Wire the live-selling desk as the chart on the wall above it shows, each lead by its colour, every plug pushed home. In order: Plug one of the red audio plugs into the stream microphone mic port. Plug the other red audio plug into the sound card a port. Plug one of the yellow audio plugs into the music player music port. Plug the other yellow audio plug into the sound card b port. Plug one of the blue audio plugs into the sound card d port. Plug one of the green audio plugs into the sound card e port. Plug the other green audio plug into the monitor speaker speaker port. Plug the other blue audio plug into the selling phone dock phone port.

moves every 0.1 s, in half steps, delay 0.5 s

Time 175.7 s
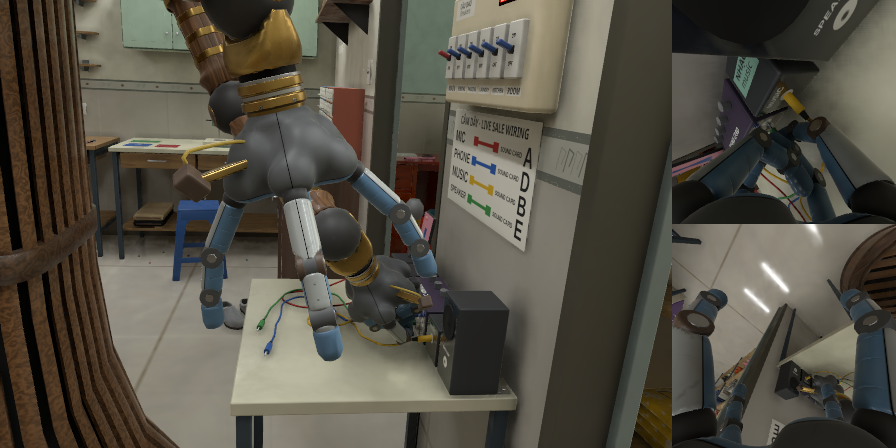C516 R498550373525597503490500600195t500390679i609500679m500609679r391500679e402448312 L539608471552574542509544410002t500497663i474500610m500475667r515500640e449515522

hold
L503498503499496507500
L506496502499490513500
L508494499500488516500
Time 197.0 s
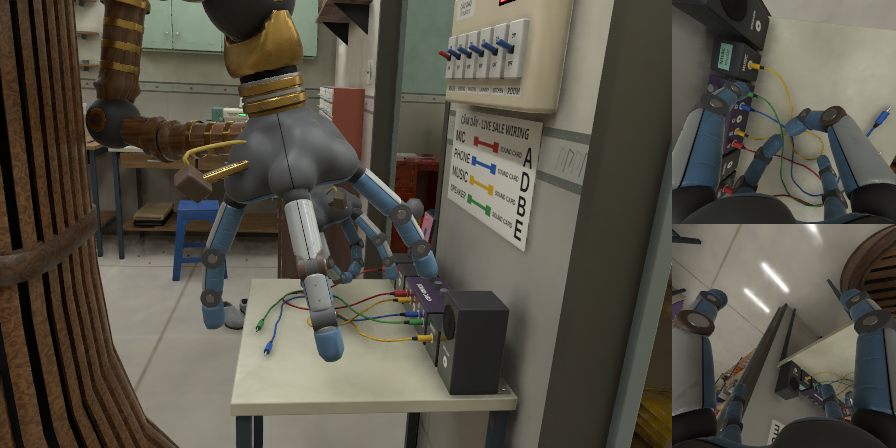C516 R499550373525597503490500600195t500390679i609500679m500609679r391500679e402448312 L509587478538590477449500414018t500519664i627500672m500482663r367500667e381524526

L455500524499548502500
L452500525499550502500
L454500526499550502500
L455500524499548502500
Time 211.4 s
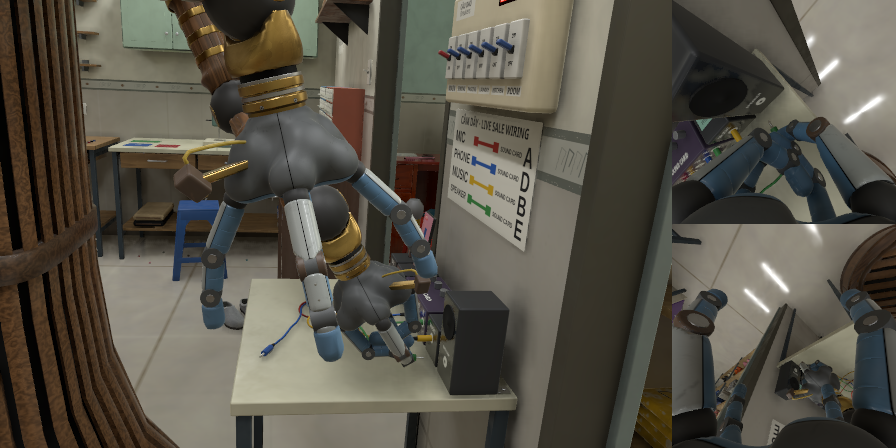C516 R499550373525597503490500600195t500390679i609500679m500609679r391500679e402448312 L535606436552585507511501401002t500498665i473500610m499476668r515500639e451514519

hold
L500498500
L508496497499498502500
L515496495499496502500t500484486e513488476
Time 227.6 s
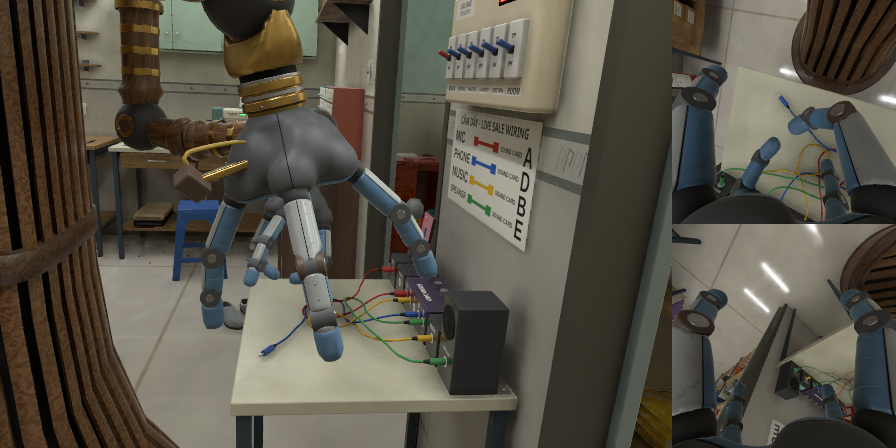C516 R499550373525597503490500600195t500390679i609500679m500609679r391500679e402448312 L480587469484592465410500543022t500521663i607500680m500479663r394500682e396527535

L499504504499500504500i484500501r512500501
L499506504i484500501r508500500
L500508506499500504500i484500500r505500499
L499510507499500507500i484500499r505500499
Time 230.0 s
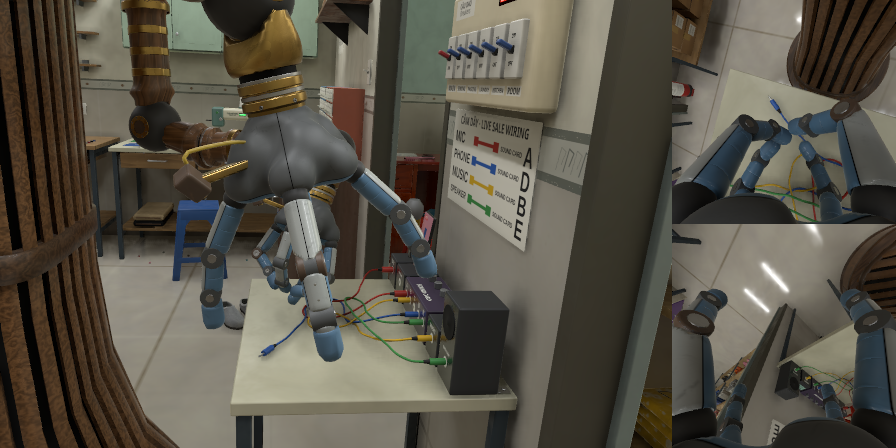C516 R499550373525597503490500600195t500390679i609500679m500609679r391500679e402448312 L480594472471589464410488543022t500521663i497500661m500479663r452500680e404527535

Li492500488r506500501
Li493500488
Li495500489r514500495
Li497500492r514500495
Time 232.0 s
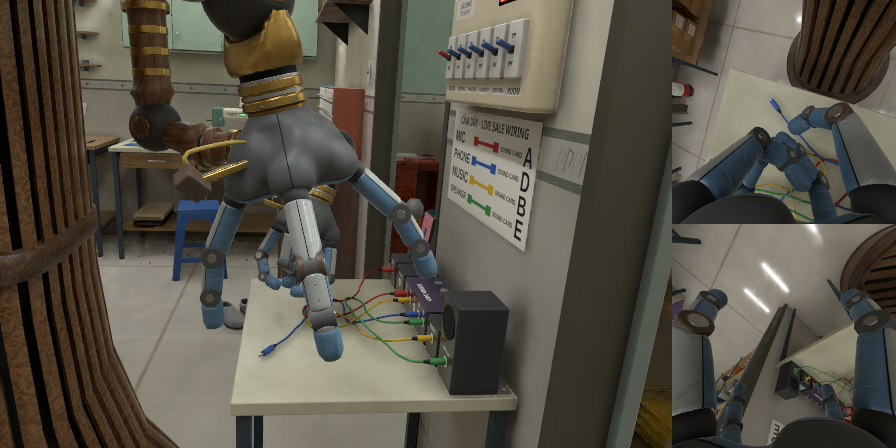C516 R499550373525597503490500600195t500390679i609500679m500609679r391500679e402448312 L481594472471589464410488543023t500521663i474500614m500479663r504500651e404527535

L490522484496502502500r507500490
L487536475493502502500r507500490
L484546470493502502500r507500490
L482548469493504502500r507500489
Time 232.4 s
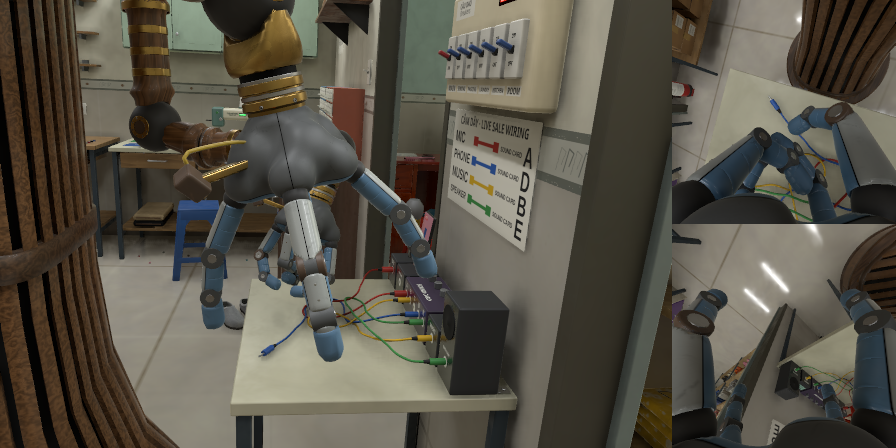C516 R499550373525597503490500600195t500390679i609500679m500609679r391500679e402448312 L481594472471589464410488543022t500521663i473500611m500479663r511500642e404527535

L484546470493504502500
L487542475493502502500r507500489
L489536485496502502500
L491530489496502502500
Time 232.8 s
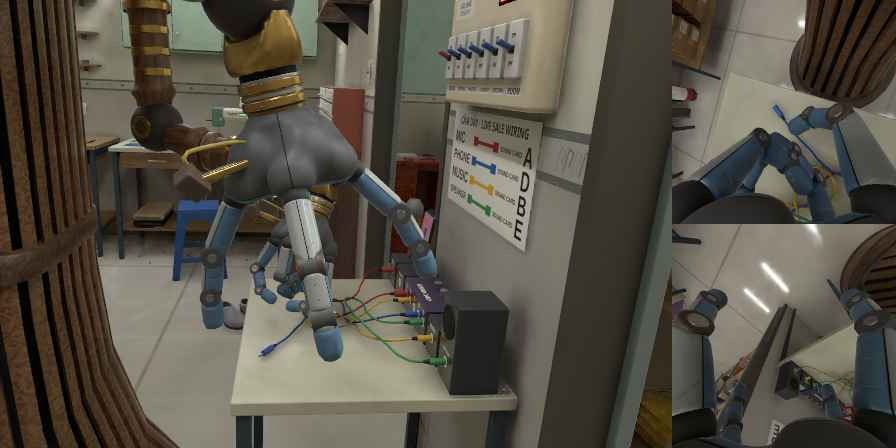C516 R499550373525597503490500600195t500390679i609500679m500609679r391500679e402448312 L479600467469587461411488544022t500521663i473500611m500479663r514500640e405527535

L494522495r507500488
L496514499i501500503
L497510497
L498506499
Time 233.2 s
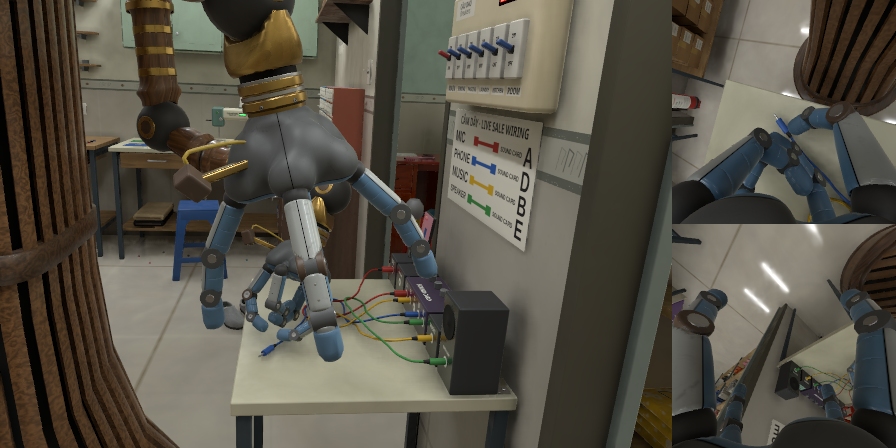C516 R499550373525597503490500600195t500390679i609500679m500609679r391500679e402448312 L476611460466584458413488547022t500521663i473500611m500479663r514500640e408527534

hold
L496502502
hold
hold
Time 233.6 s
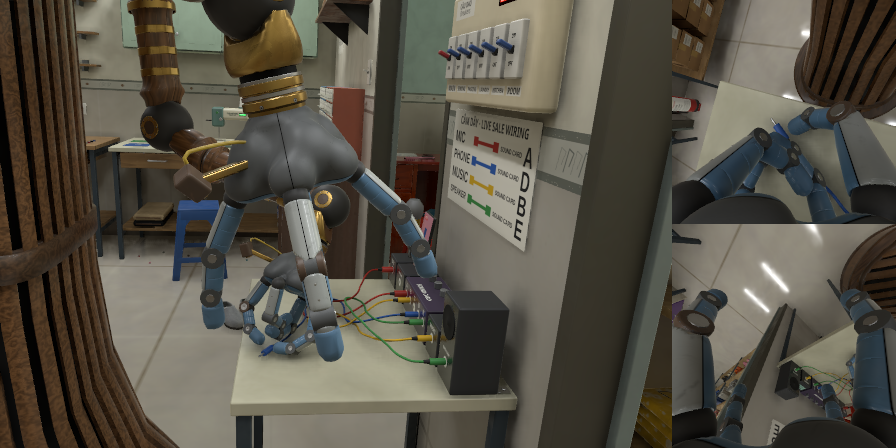C516 R499550373525597503490500600195t500390679i609500679m500609679r391500679e402448312 L475616459465583457413488548022t500521663i473500610m500479663r515500640e410527534

hold
Lt500492505m499506500
Lt500489501
Lt500487498m499506500
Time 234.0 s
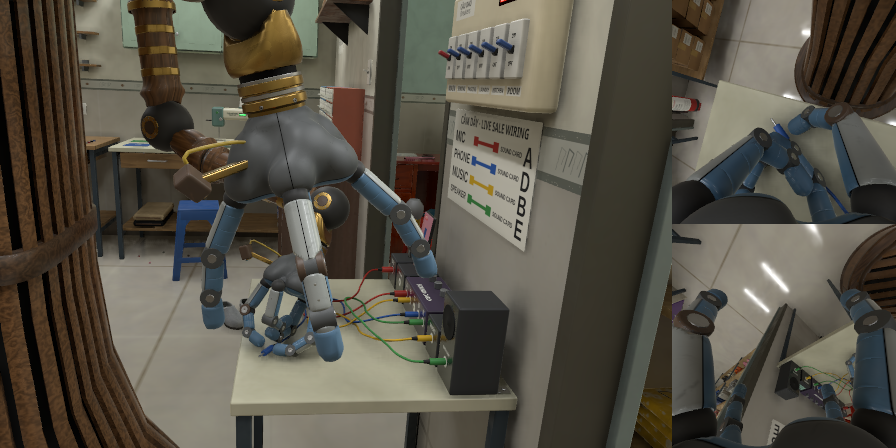C516 R499550373525597503490500600195t500390679i609500679m500609679r391500679e402448312 L475616458465583457413489548022t500521663i473500610m501480662r515500640e410527534

Lt500491497m500511491
Lt500487497m499511491
L499500502t500485493
Lt500483490
Lt500481486
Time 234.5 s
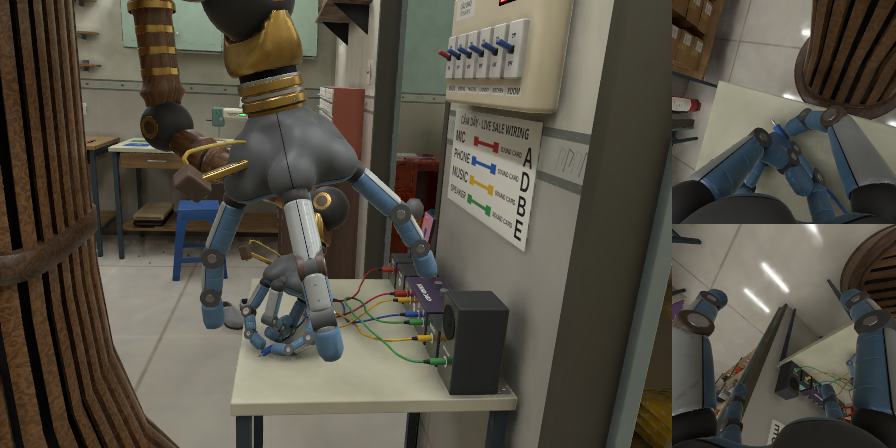C516 R499550373525597503490500600195t500390679i609500679m500609679r391500679e402448312 L474616458465583457413489548011t500514666i473500610m500484662r515500640e410527534

Lt500481486
Lm500514490
Lt500482486
hold
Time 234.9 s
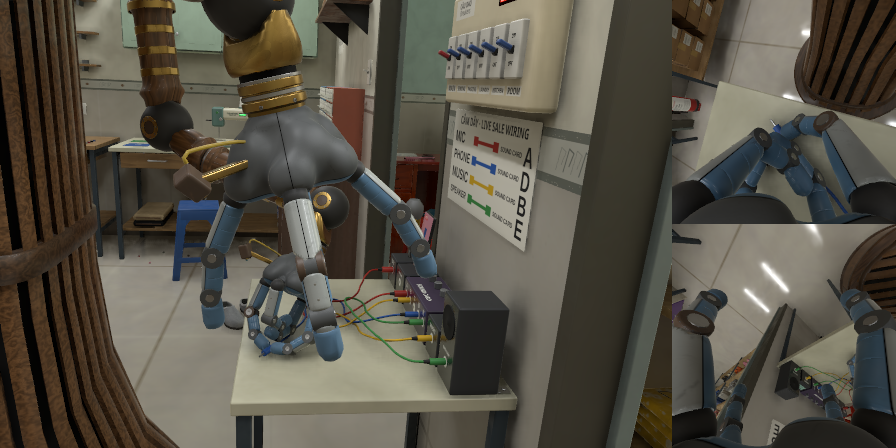C516 R498550373525597503490500600195t500390679i609500679m500609679r391500679e402448312 L474616459465583457413488548004t500506666i473500610m500483663r515500640e410526534

hold
L501502498
L500496500500498500500
L500484500501494498500
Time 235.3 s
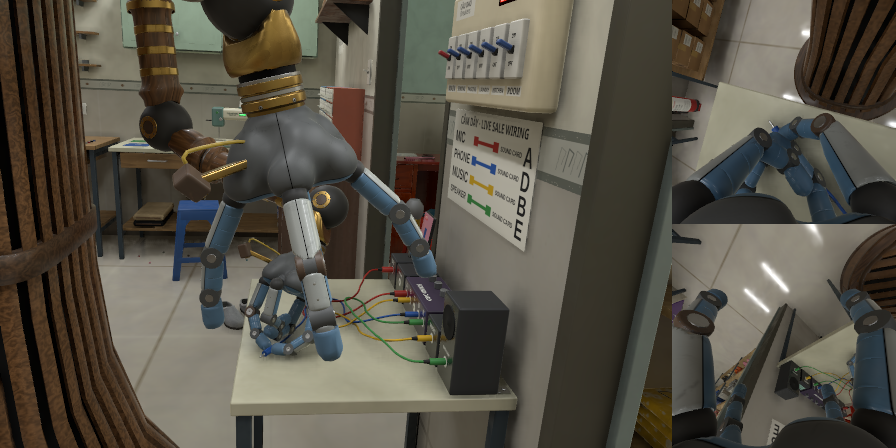C516 R498550373525597503490500600195t500390679i609500679m500609679r391500679e402448312 L474615459465583457413488548003t500503665i473500610m499480664r515500640e410527534

L499468502504490498500
L496452502507482498500
L497446503508472497500
L505456512508468497500
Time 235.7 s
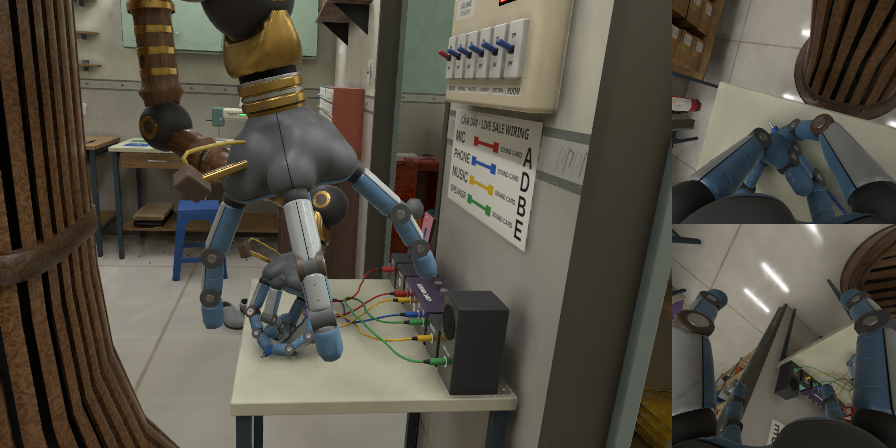C516 R498550373525597503490500600195t500390679i609500679m500609679r391500679e402448312 L474615459465583457413489548002t500501665i473500610m499479664r515500640e410527534

L514470523506468500500
L522484532503466500500
L528494538500464500500
L528498541500464500500
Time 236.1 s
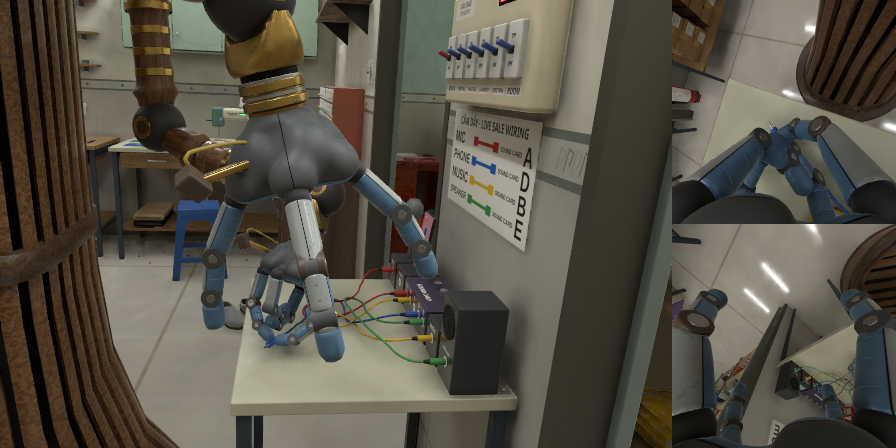C516 R499550373525597503490500600195t500390679i609500679m500609679r391500679e402448312 L475607458472586457408488537003t500500665i473500610m499478665r515500640e401527535

L528498541500466500500
L527498539500466500500
L527498539500464500500
L527498539500464500500
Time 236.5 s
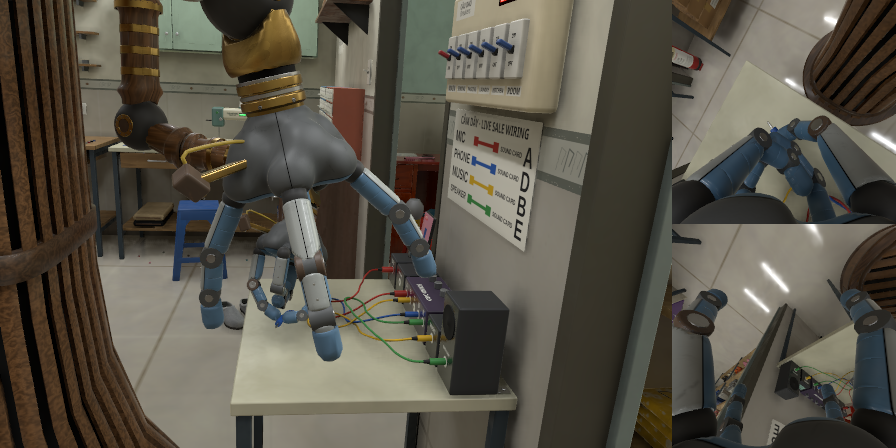C516 R498550373525597503490500600195t500390679i609500679m500609679r391500679e402448312 L478602463483588455402488515003t500500665i473500610m499477666r515500640e395527535

L530496539501466498500
L528498541501466498500e481496489
L527498539500464500500
L528496538498464499500
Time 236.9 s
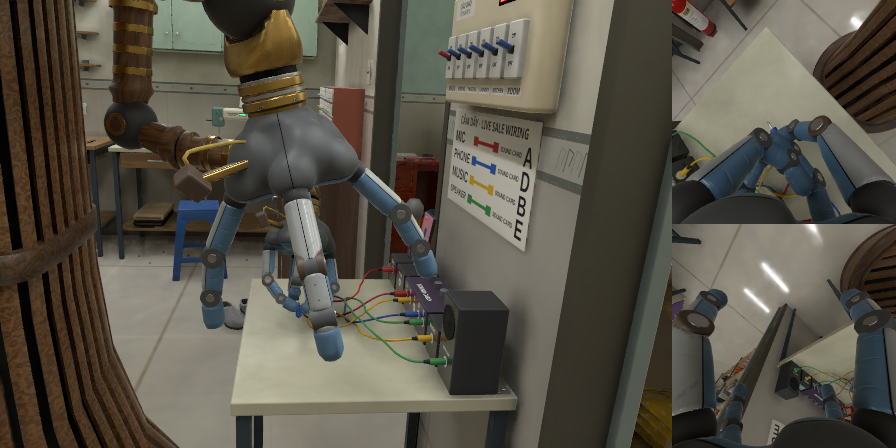C516 R499550373525597503490500600195t500390679i609500679m500609679r391500679e402448312 L485602471495587452402487488002t500499665i473500610m499477666r515500640e390526535

L527498539501466498500
L527498539501466498500
L530498539500464500500t500485486
L530498539500464500500t500484486
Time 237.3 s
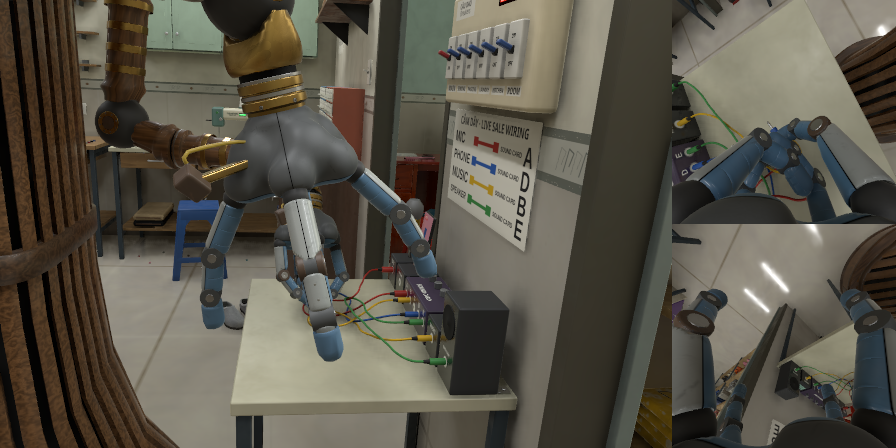C516 R499550373525597503490500600195t500390679i609500679m500609679r391500679e402448312 L493601481509588453410487458003t500500665i473500610m499477666r515500640e385525533

L528496538501464498500
L528496538500464497500t500485486
L528496538498466499500
L527498539500466500500
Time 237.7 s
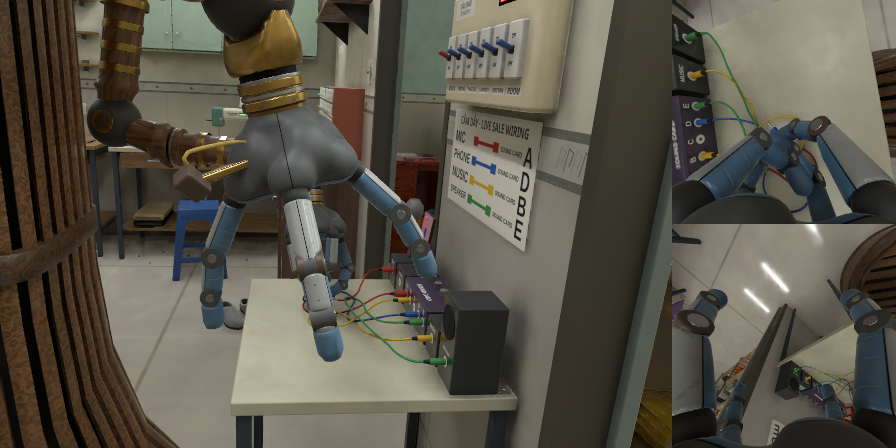C516 R499550373525597503490500600195t500390679i609500679m500609679r391500679e402448312 L500601489520588456422487438003t500499665i473500610m499477666r515500640e383525532

L528498538501464498500
L530498539501464498500
L528496538500466500500
L528496538500466500500
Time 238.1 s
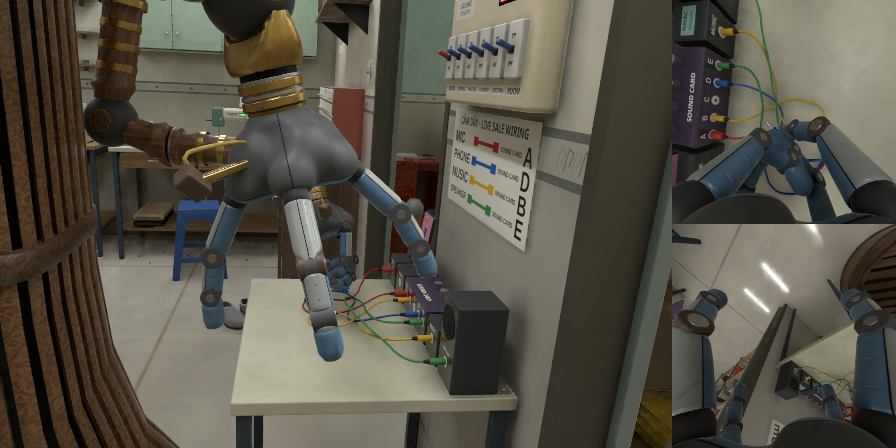C516 R499550373525597503490500600195t500390679i609500679m500609679r391500679e402448312 L507600497532587463442487419002t500498666i473500610m499477666r515500640e382525530

L528496538501464498500
L530496539501464498500
L528498538500466500500
L528500535500468500500
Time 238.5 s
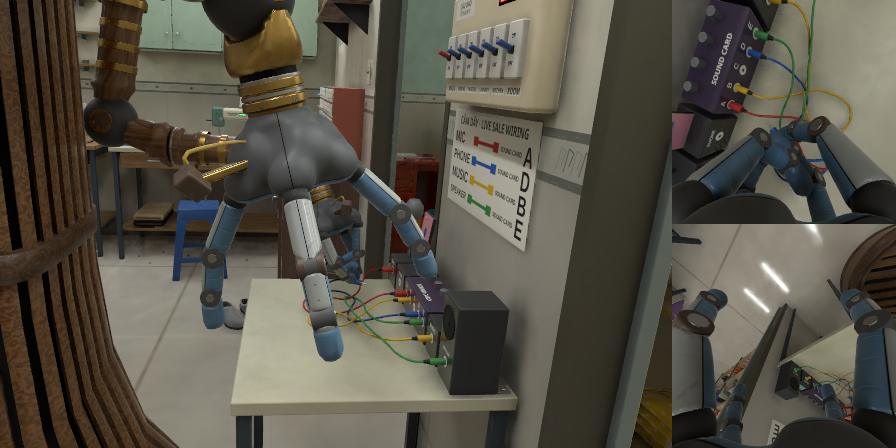C516 R499550373525597503490500600195t500390679i609500679m500609679r391500679e402448312 L515600507541588474469486406002t500498665i473500610m499476666r515500640e383525529

L526506531501472498500
L524516521501482498500
L521526513500492500500
L515526505
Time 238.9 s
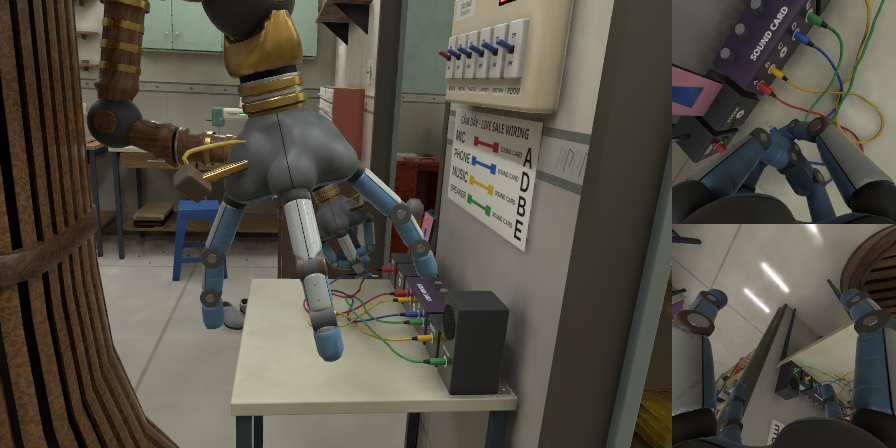C516 R499550373525597503490500600195t500390679i609500679m500609679r391500679e402448312 L521600515546588484492486401002t500499666i473500610m499477666r515500640e385525528

L509518502
L503508500
L499502502
hold
